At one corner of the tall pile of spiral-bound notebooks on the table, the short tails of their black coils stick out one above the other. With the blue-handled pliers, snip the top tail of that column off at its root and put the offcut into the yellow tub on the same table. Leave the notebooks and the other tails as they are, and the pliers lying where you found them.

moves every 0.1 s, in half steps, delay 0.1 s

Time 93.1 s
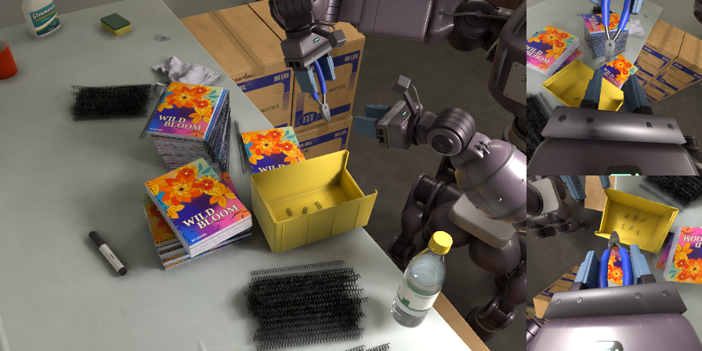C547 R531650453532591473430504428047e540649537 L555658441424531558560499580036e657687379

R419522522516536509500e500486502 L507466505500498500500
R418522520516536509500e499486496 L504468507
R418522520516536507500e498490490 L498472511500494498500
R418524520516536507500 L493478514499490494500
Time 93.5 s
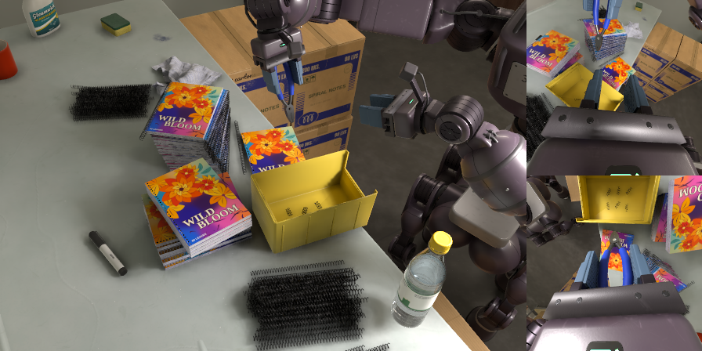C547 R514654457521595477415507449047e540647538 L556652442424531557560499580036e656684378

R418524520516536507500 L487486517496486493500
R418524520516536509500 L485490518496482493500
R420522520516536509500 L483494516496480491500
R420524520516536509500 L482494518496480491500
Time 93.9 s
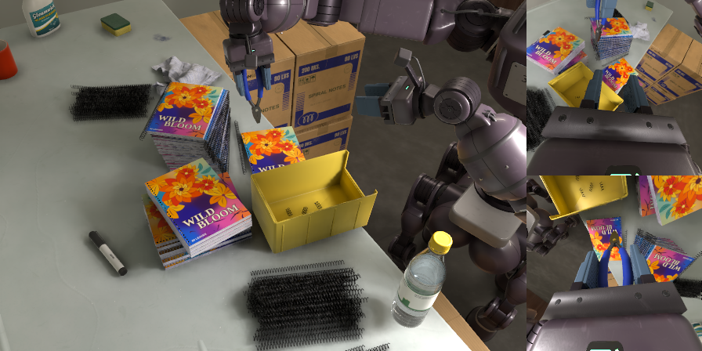C547 R497659461511598484404507473047e540646534 L553649445420536547550498586036e652679380

R422524519516534507500 L482494518496480491500
R428526518516532507500 L484496518496480491500
R438528514513528505500 L483494516495480489500
R449532511510522506500 L481494516495480489500
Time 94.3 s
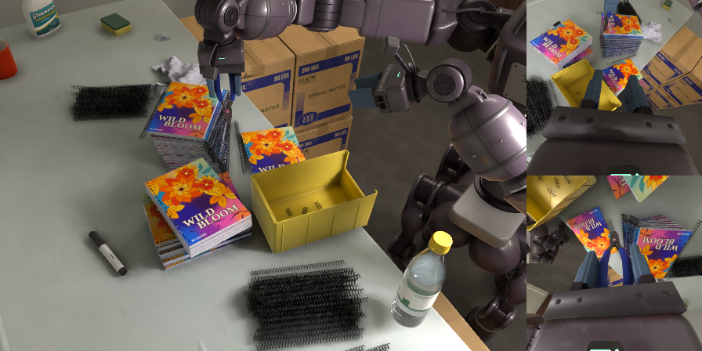C547 R481664465504600493400504497047e539646527 L550648449417543535537498593036e647674385

R459536507507516505500 L482494520494480491500
R468538505507512505500 L484496518494480491500
R476538501505510503500 L485494518496480491500
R480534504504508501500 L487494513496482493500
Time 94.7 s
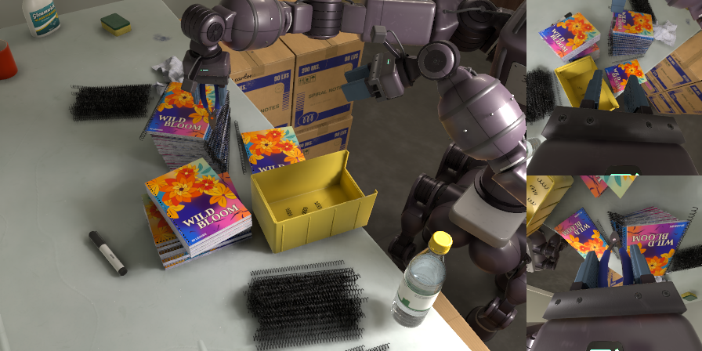C547 R473672466501600498400501508047e538647520 L546647452416551521524499597036e641668390

R484526503502506502500 L490496512497486495500
R490516500502504502500 L493498508497492497500
R494510499 L495498505500496498500
R496504501500502500500 L498498502500498498500
